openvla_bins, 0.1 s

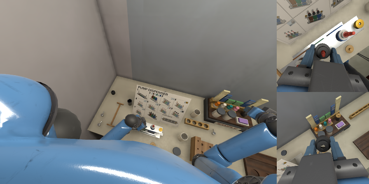R 595 106 556, 48 -6 88, 74 57 -36, 41. L 36 239 797, 34 34 88, 46 76 -47, 46. Base. Head 18 58. Camera 1753, 0 -53 -85

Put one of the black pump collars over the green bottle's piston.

128 128 128 128 128 128 90 128 128 128 128 128 128 140 128 128 128 128 128
